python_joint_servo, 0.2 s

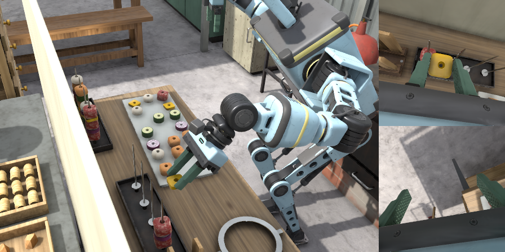R joints 153 53 -75 122 -55 110 -102, 363 -231 237, 0 0 -100, 0 100 0, 110. L joints 146 70 -94 73 -99 64 16, 655 602 210, 69 15 -71, 21 -98 1, 37. Torso joints 277. Base. Camera 770 1260 848, -17 -79 -59, -98 20 2
right.servo_j([2.664, 0.930, -1.315, 2.132, -0.952, 1.925, -1.787])
right.gripper.move(0.110)
left.servo_j([2.554, 1.224, -1.634, 1.267, -1.733, 1.118, 0.277])
left.gripper.move(0.037)
torso.move(0.277)
base.move(0.000, 0.000, 0.000)

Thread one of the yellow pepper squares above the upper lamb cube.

right.servo_j([2.663, 0.931, -1.315, 2.133, -0.952, 1.924, -1.787])
left.servo_j([2.542, 1.186, -1.614, 1.133, -1.699, 1.112, 0.178])
left.gripper.move(0.036)
